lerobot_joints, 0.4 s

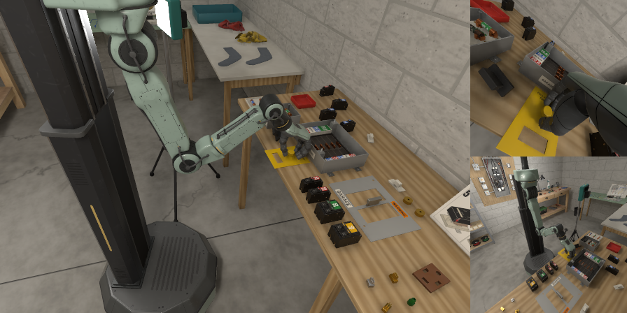R joints -13 10 118 2 -91 -3, 581 143 24, 0 0 -100, 96 29 0, 29, tips 19 31 149, 27 81 151, 5 78 150, -16 73 145. Torso joints 615. Base. Camera 341 -741 735, 1 76 -65, 100 2 4
{"j1.pos": -12.9, "j2.pos": 9.6, "j3.pos": 118.2, "j4.pos": 2.3, "j5.pos": -90.7, "j6.pos": -3.0, "grip.pos": 25, "thumb_x.pos": 19.4, "thumb_y.pos": 31.0, "thumb_z.pos": 148.9, "index_x.pos": 27.4, "index_y.pos": 80.6, "index_z.pos": 150.7, "middle_x.pos": 4.6, "middle_y.pos": 77.8, "middle_z.pos": 150.1, "ring_x.pos": -16.1, "ring_y.pos": 72.6, "ring_z.pos": 145.5, "t1.pos": 615.1, "forward.pos": 0.0, "left.pos": 0.0, "turn_left.pos": 0.0}

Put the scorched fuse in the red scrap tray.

{"j1.pos": -12.9, "j2.pos": 14.0, "j3.pos": 122.5, "j4.pos": 2.3, "j5.pos": -99.3, "j6.pos": -2.7, "grip.pos": 35, "thumb_x.pos": 19.4, "thumb_y.pos": 26.5, "thumb_z.pos": 148.9, "index_x.pos": 27.3, "index_y.pos": 85.7, "index_z.pos": 149.8, "middle_x.pos": 5.1, "middle_y.pos": 85.5, "middle_z.pos": 150.1, "ring_x.pos": -16.0, "ring_y.pos": 86.5, "ring_z.pos": 145.5, "t1.pos": 615.2, "forward.pos": 0.0, "left.pos": 0.0, "turn_left.pos": 0.0}
